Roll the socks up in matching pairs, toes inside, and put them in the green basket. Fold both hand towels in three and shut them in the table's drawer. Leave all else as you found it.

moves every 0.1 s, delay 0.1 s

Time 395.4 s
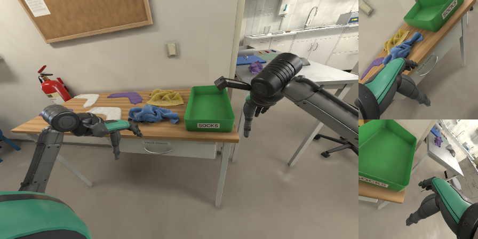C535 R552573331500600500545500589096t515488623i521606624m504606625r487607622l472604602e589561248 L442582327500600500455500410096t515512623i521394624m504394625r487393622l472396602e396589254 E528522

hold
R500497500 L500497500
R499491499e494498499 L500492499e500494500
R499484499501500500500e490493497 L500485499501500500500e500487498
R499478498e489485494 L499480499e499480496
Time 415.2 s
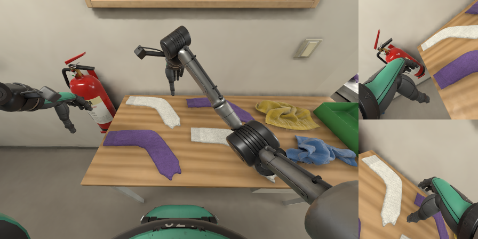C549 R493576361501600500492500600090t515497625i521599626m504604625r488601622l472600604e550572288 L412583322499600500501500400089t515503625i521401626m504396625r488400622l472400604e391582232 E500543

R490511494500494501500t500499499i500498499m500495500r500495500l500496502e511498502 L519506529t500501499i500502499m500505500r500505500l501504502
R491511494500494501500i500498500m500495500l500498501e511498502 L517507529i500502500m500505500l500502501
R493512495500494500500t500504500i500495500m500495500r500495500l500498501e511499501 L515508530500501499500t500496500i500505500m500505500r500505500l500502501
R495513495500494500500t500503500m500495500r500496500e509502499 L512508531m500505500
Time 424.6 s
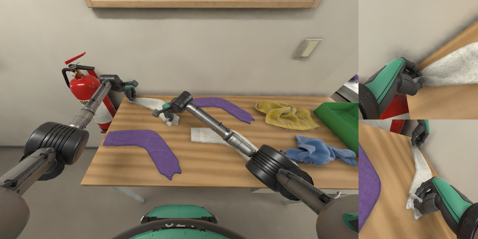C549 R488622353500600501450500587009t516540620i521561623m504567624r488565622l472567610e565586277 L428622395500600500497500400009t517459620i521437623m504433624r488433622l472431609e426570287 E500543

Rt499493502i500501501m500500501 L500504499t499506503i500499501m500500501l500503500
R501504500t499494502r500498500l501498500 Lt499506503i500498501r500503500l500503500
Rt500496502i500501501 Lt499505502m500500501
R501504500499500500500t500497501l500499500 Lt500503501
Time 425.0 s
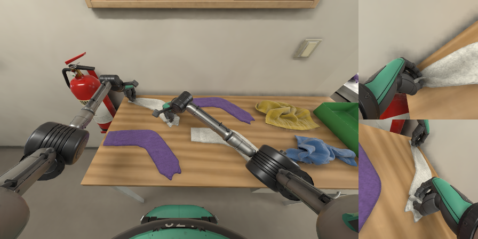C549 R488622353500600501450499587015t515534622i521561624m504566624r488561622l472563610e565586278 L428622395500600501497501400012t516463622i521438624m504435624r488438622l472436609e426570287 E500543

Rt500496501i500503501r500502500l500502500 Lt500504501i500498501r500499500l500499500
Rt500495502i500504501m500499501r500505500l500505500 Lt500506501r500497500l500497500
Rt500495502 Lt500506501m500500501r500497500
Rt500498501i500501501m500497501r500501500l500501500 L499504499t500503501i500500501m500502501r500499500l501500500
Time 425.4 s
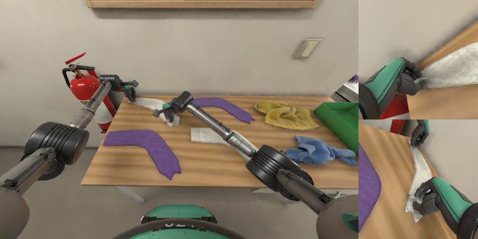C549 R488621353499600501450499587016t515533623i521562625m504565625r488563622l472565610e565586278 L428622395500600501497501400014t515466623i521438624m504435625r488437622l472435609e426570287 E500543

Rt500504499i500497500m500499500r500495500l500495500 Lt500495499m500501500r500503500l501503500
Rt501513496i500493498m500497499r500494500l500494500 Lt501486496i500505498m500502499r500504500l500504500
R501504499t501515495i500492497m500497498r500495500 Lt502482494i500508497m500504498r500504500l500503500
Rt502516494i500491497m500496498l500498500 Lt502481492i500510496m500505498l500502500
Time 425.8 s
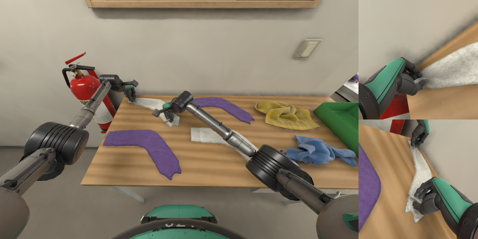C549 R488621353499600501450499587010t515537623i521560625m504563625r488560622l472562610e565586278 L428622395500600500497500400010t516463622i521439625m504437625r488439622l473437609e425570287 E500543

Rt501512495m500497499 Lt502484493i499509497m500504499
R501503500t502518492i499488496m500496499 Lt503477488i499514495m500506498
R500504500t503523488i499484494m500494498r500499500l500499500 L500504499t504474486i499516494m500507498r500501500l500501500
Rt504526485i499481492m500493497l500498500 Lt504473484i499518493m500508497l500502500
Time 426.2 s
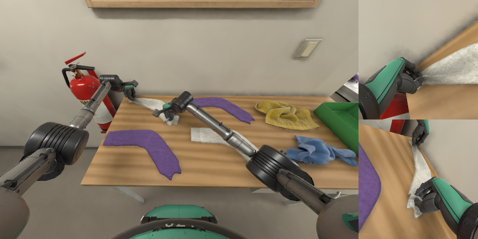C549 R488622353500600500450499587000t516545620i521558624m504559623r488558622l472560610e565586277 L428622395500600500497500400000t516455621i521441624m504440623r488441622l472439609e425570287 E500543

Rt505527485i498480492m500492498r500498500l500498500 Lt504472483i499520492m500508497r500502500l500502500
Rt504527484i497480491m500492497r500498500l500498500 Lt504472483i500521492m500508497r500502500l500502500
Rt505527484i498478491r500497500l500498500
R501504500t506528483m501491496l500497500 Lt504472483i499522491m501508497r500502500l500502500
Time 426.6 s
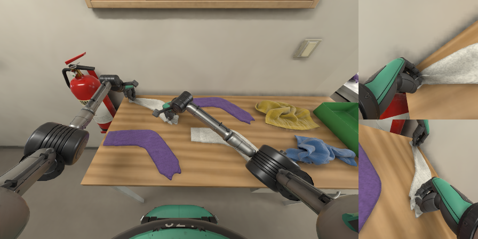C549 R488622353499600501450499587000t514547620i520559625m504558623r488556622l472558610e565586278 L428622395500600501497501400000t516454620i520440624m504443623r488443622l472441609e425570287 E500543

Ri497477490r500498500 Lt504473483r500502500l500502500
Rm501491497 Li498523490
Lt505473484
Rt505528483r500499500
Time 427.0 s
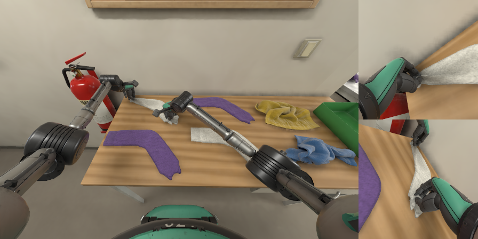C549 R488621353499600501450499587000t515547620i523558625m504557624r488554622l472555610e565586278 L428622395500600501497501400000t515452620i516439625m504445623r488445622l472443609e425570287 E500543

Ri496477490m500490496l500499500
Rt504529482r500499500 Li503525490m501507497r500501500l500501500
Ri496476489r500498500 L499505500t505473483
Rt505530482l500499500 Lm501508497
Ri497476489
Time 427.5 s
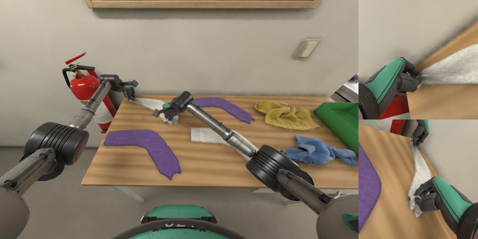C549 R488621353499600501450499587000t515547621i522557626m503556624r488552622l472554610e565586278 L428622395500600501497501400000t516451620i519439626m504444623r488446621l472444609e425570287 E500543

R501501500 L500502499i501526489
R502493499m502490495l501499500 L501493498r500501500l500501500
R503482499t505531481i497475488r500499499 L502481497t504472482
R505469498 L504467495
R509461496m500489495r500499500 L508459493t503473483m500508496
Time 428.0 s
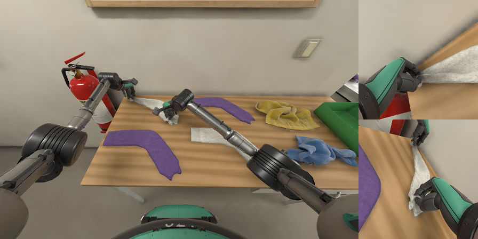C549 R489618352500600500450500587000t516547621i522558626m504556625r488551622l473553610e566585277 L429618394500600500497500400000t518450620i522439626m504445624r488447622l472445609e424571285 E500543

R514457494i497474488 L513456492
R518456493 L518457492i497527488r500501500
R523458492 L523459492m501508496l500501500
R526463491 L527463492
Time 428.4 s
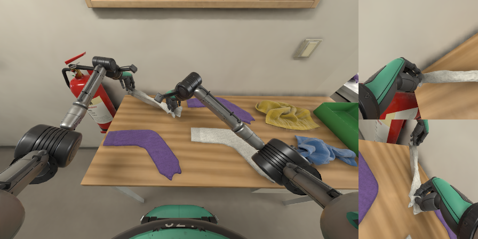C549 R494600350500600500450500587000t515547621i521558626m503556625r488551622l473553610e570582280 L434600391500600500497500400000t518448619i523438626m503445623r488447621l472445609e422570285 E500543

R529471490 L530471491
R529481490 L531481490
R529491490 L530491490
R529497489 L529498489
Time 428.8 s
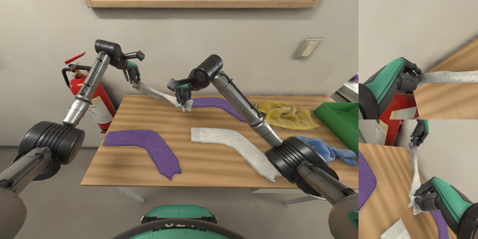C549 R506588346500600501450499587000t515547621i521558626m503556625r488551622l473553610e578580280 L446588387500600500497500400000t518447619i524439626m503445623r488448621l472446609e424569286 E500543

R530500489 L530500489
R531500489 L531500489
R532500489 L533500488
R533500489 L533500488
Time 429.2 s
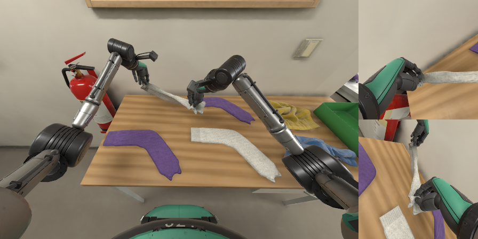C549 R519587341500600500450500587000t515547621i521558626m503556625r488551622l473553610e589581273 L459587382500600500497500400000t518447619i524439626m503445623r488448621l472446609e428572286 E500543

R534500488 L534500488500501499500
R535500488 L535500487
R537500487 L537499486e512501502
R538499487 L537500486499500500500m501509496e507495504
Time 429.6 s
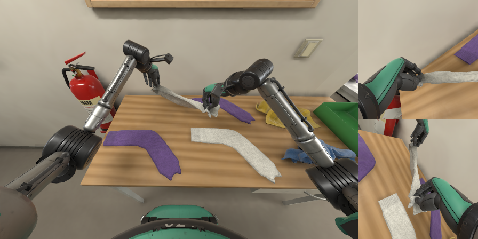C549 R534587336500600500450500587000t515547621i521558626m503556625r488551622l473553610e600580264 L473587377501600500496500400000t518447619i524439626m503445624r488448621l472446609e434575286 E500543

R538499487 L538500486e504491507
R539500487e527487471 L538500486e506491507
R541500487 L539500486e514495505
R542499486 L541499486e521498503
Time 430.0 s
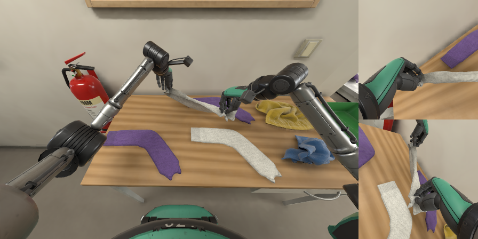C549 R550587330500600500450500587000t515547621i521558626m503556625r488551622l473553610e611576252 L490587371500600499497499400000t518447619i524439626m503446624r488448621l472446609e436572288 E500543

R543500485499499500500 L543500485e525499502
R544500485e515489466 L544500484e526498502
R545500486e508496467 L545500484
R545500485e501504470 L545500484e527493502
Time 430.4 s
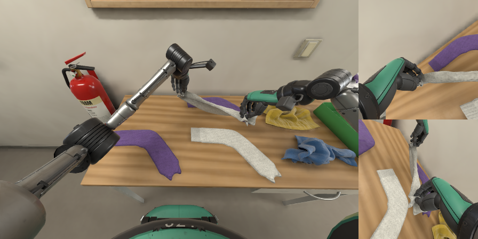C549 R569587324500600500449500586000t515547621i521558626m503556625r488551622l473553610e620570236 L508587365501600499497499400000t518447619i524439626m503446624r488448621l472446609e446571290 E500543

R547499484 L546499484e523484506
R547500484 L546499483e520478508
R544500485499500499500 L543500484e520477507
R539500487 L537500487e520478505
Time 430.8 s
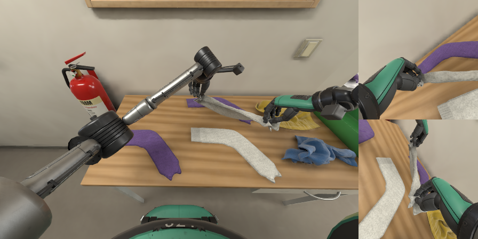C549 R589587318500600500449500586000t515547621i521558626m503556625r488551622l473553610e619573224 L528587358500600499497499400000t518447619i524439626m503446624r488448621l472446609e457565292 E500543

R530500491 L528500490e516482503
R520500494 L519499493e511487502
R509500497 L509499497e505493501
R502500499500500499500
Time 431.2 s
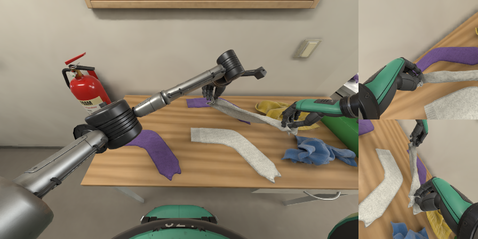C549 R602587313500600499449501586000t515547621i521558626m503556625r488551622l473553610e617575220 L541587353500600499496499400000t518447619i524439626m503446624r488448621l472446609e464557293 E500543

hold
hold
hold
hold
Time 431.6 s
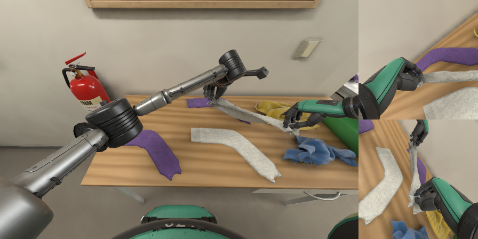C549 R603587313501600499449501586000t515547621i521558626m503556625r488551622l473553610e618575220 L542587353501600499496499400000t518447619i524439626m503446624r488448621l472446609e464557293 E500543

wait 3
R499505501 L500505499
R498511502 L499511499e497501501
R497517502 L499517499e494499502
R497519502 L498520500e493498503
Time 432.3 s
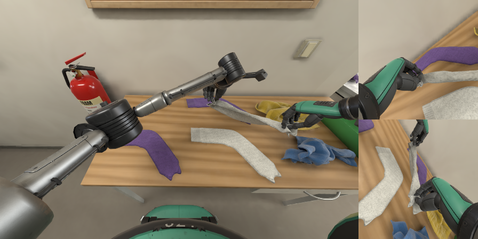C549 R602590314501600499449501586000t515547621i521558626m503556625r488551622l473553610e617576219 L542590353501600499496499400000t518447619i524439626m503446624r488448621l472446609e464557293 E500543

R496520502 L497521499e493498503
R495520501 L497519498e493498502
R494518500 L497517497e493497502
R494516499 L496517496e494497503
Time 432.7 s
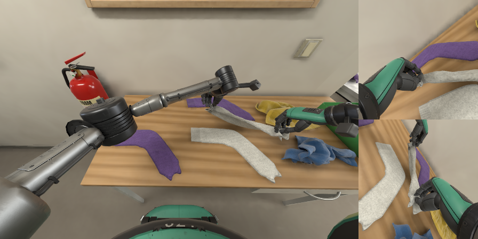C549 R600598315501600499449501586000t515547621i521558626m503556625r488551622l473553610e615578217 L541598352500600499496499400000t518447619i524439626m503446624r488448621l472446609e461556294 E500543

R493515498 L495515495e494501502
R492514496 L494514494
R491512492 L492512490
R490511487 L490512486
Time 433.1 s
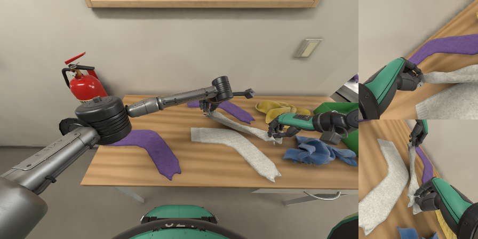C549 R598605314501600499449501586000t515547621i521558626m503556625r488551622l473553610e613580215 L539605351501600499496499400000t518447619i524439626m503446624r488448621l472446609e457556295 E500543

R490511483 L489510484
R489510482 L489510483
R490509484 L489510484
R490509485 L489510485499500501500
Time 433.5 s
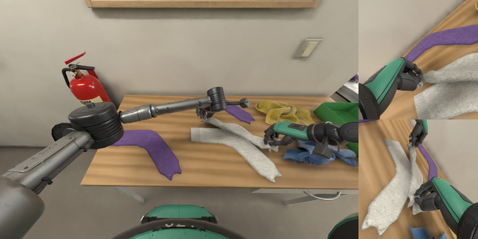C549 R593610307501600499449501586000t515547621i521558626m503556625r488551622l473553610e609583208 L535610344501600500496500400000t518447619i524439626m503446624r488448621l472446609e451560294 E500543

R490509485 L490510485
R489509485 L490509485
R489508485 L489508485e486503498
R490508485 L489508485e487503498
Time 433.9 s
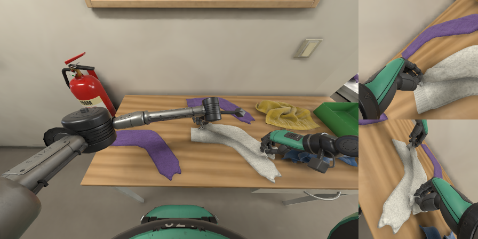C549 R589614301501600499449501586000t515547621i521558626m503556625r488551622l473553610e604584201 L530614338500600499496499400000t518447619i524439626m503446624r488448621l472446609e445564293 E500543

R490507486 L491508486e488504498
R491506487 L492507488
R493504490 L493504490
R495503493 L495503493
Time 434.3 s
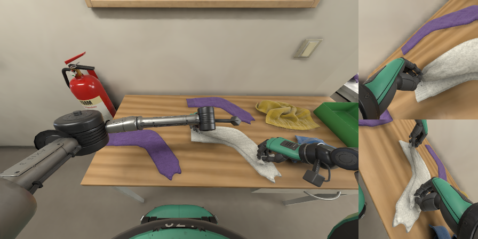C549 R585617295501600500449501586000t515547621i521558626m503556625r488551622l473553610e600585194 L526617332500600499496499400000t518447619i524439626m503446624r488448621l472446609e440565292 E500543

L498502496
hold
hold
hold
L500500500
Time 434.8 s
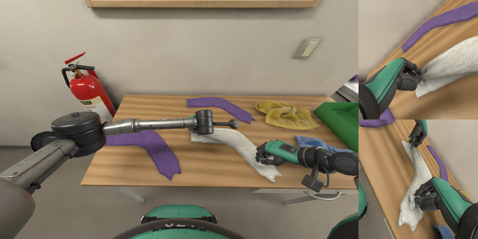C549 R583617293501600499449501586000t515547621i521558626m503556625r488551622l473553610e599584192 L525618330500600499496499400000t518447619i524439626m503446624r488448621l472446609e439566292 E500543

R500502499 L500502500
R500504499 L500504500
R500505500 L500504500
R500504500 L500504500
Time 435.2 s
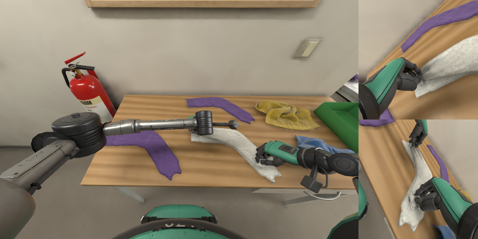C549 R583619293501600499449501586000t515547621i521558626m503556625r488551622l473553610e599584192 L525619330500600499496499400000t518447619i524439626m503446624r488448621l472446609e439566292 E500543

R500502500 L499503500
R500501500 L499502500
L500501500
hold
R500501500 L500500500
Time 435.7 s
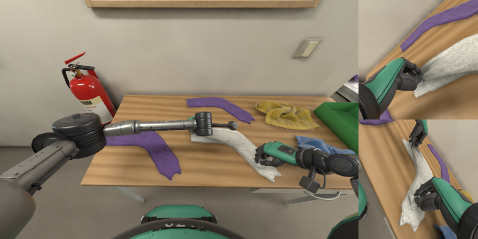C549 R583620293501600499449501586000t515547621i521558626m503556625r488551622l473553610e598585192 L525620330500600499496499400000t518447619i524439626m503446624r488448621l472446609e439567291 E500543

hold
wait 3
Lt502476485
R500499499t504522488i498479491m501492496r500501500l500501500 Lt501484491i496522491m501506497r500499500l500499500
R501498499t502504498i499491496m501498499r500505500l499505500 Lt498503501i496511496m501500500r499495500l500495500
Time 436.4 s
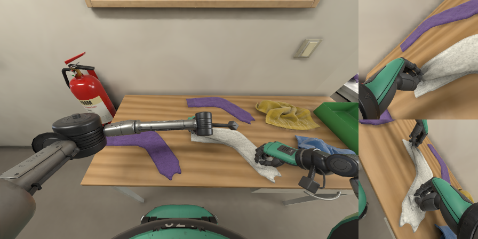C549 R583620293501600499449501586000t515547621i521558626m503556625r488551622l473553610e598585192 L525620330500600499496499400000t518447619i524439626m503446624r488448621l472446609e439567291 E500543

R501499498t501489503i502499499m501502500r500508500l499508500 Lt497517505i497503499m501496501r500493500l500493500
R501500498t502488503i503499499m501501500l500505500 Lt497519506i497503499
R501500498t501485503i501502499m501504500r500506500l500506500 Lt497523506i498501499m500494501r500495500l501495500
R501500498t500492501m500503500r500503500l500503500 Lt498515503i498499499m500496501
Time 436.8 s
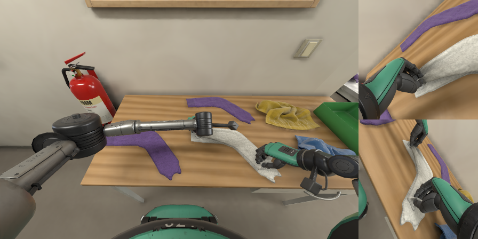C549 R584620292501600499449501586006t515537624i521558625m504558625r488558622l472560610e598584191 L525620330500600499496499400005t515462624i522441626m504442625r488441621l472439609e439567291 E500543

R501500498t500495500i500505500m500505500r500505500l500505500 Lt499513501i499496500m500494501r500496500l500496500
R501501498r500503500 Lt500507500i499497500m500497501r500498500l500498500
R501501498t500497500i500504501m500504501r500504500l500505500 Lt500508499i500493500m500494500r500496500l500496500
R501501498r500503500 Lt500504499
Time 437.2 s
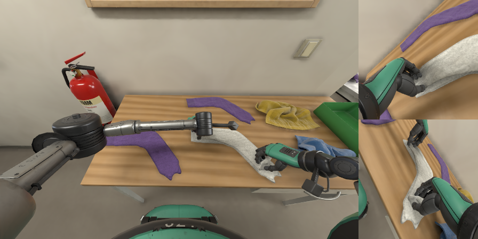C549 R584620291501600499449501586018t515530624i521563625m504563625r488563622l472565610e598584190 L525620330500600499496499400023t514476625i520438625m504438625r488437621l472435609e439567291 E500543

R501500498t500496500i500504500m500504500r500504500l500504500 Lt501505499i500492500m500492500r500495500l500495500
R501500498t500498500i500502500m500502500 Lt501504499i500492500m500492500r500495500l500495500
R501501498t500496500i500504500m500504500r500504500l500504500 Li501493500m500492500l500496500
R501501499t500498500m500502500r500502500l500502500 Lt500504500i501493500m500492500r500496500l500496500
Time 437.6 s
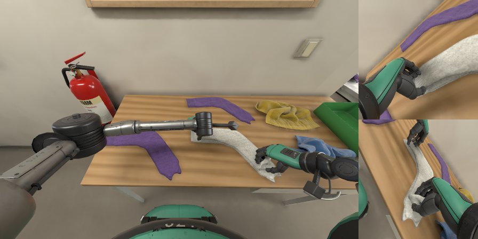C549 R585620290501600499449501586025t515527624i521566625m504567625r488567622l472570610e597584189 L525620330500600499496499400037t515481624i520429625m504429625r488431621l472429609e439567291 E500543

R501500499t500495500i500505500m500505500r500504500l500504500 Lt500501500i501496500m500497500r500499500l500499500
R501500498t500498500i500502500m500502500r500502500l500502500 L500501500t500496500i500501500m500501500r500502500l500502500
R501500498t500495500i500505500m500505500r500505500l500505500 Lt500497500i500500501m500500501r500499500l500499500
R501501498t500498500i500502500m500502500r500502500l501502500 Lt500495500i500501500m499500500r500499500l500499500
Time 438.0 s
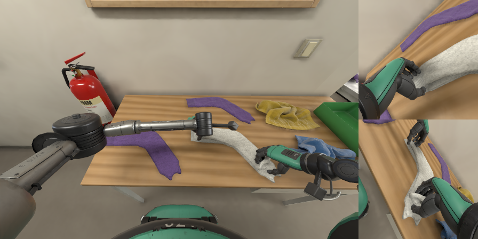C549 R585621290501600499449501586033t515523624i521571625m504571625r488571622l472573610e597584188 L525620330500600499496499400040t515480624i521426625m504425625r488430621l472429609e439567291 E500543

R501501498t500495500i500505500m500505500r500505500l501505500 Lt500498500m500499500r500497500l500497500
R501501498 Lt500501500i500499500r500496500l500496500
Ri500503500 Lt500504500r500495500l500495500
Ri500502500m500502500 Li500498500l500496500
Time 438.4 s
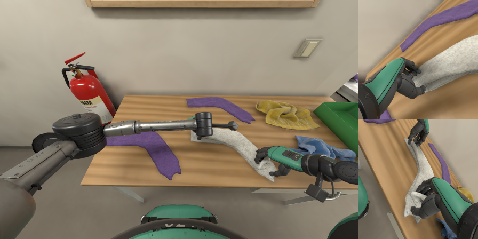C549 R586621289501600500449501586042t515518624i521575625m504575625r488577622l473579610e596583188 L525620330500600499496499400039t515479624i521425625m504425625r487426621l472424609e439567291 E500543

R500500500 Li500498500
L500500500t500502501
Ri500501500 Lm500499501
R500501500
R500502500 Li500499501
Lm500499500
